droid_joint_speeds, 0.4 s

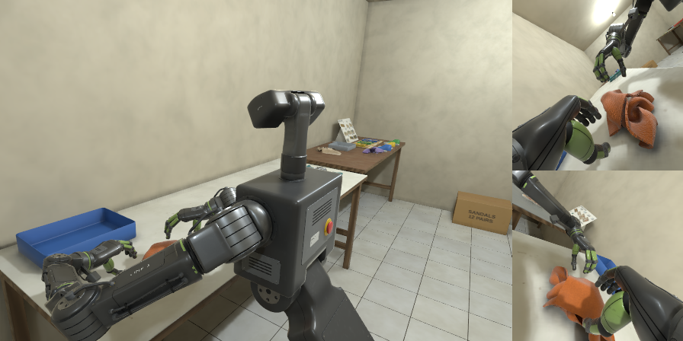R joints 58 37 -74 130 23 -60 51, 420 20 914, 30 26 -92, 66 64 40, 60, tips 15 9 124, 21 84 125, 4 85 125, -13 84 122, -27 86 109. L joints 50 48 -59 72 143 -64 -93, 507 168 856, 7 -62 -78, -7 78 -62, 45, tips 15 -17 124, 21 -77 125, 4 -77 125, -12 -78 122, -28 -80 109. Torso joints 375. Base. Camera -318 694 1438, 53 -81 -27, -83 -56 5

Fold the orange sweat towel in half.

[0.56, 0.08, -0.07, -0.42, 1.18, 0.03, -0.60, 0.37, 0.000, 0.000, 0.000, 0.000, 0.000, 0.000, 0.000, 0.000, 0.000, 0.000, 0.000, 0.000, 0.000, 0.000, 0.000, 0.00, 0.00, 0.00, 0.00, 0.00, 0.00, 0.00, 0.52, 0.000, 0.000, 0.000, 0.000, 0.000, 0.000, 0.000, 0.000, 0.000, 0.000, 0.000, 0.000, 0.000, 0.000, 0.000, 0.000, 0.000, 0.000, 0.000]
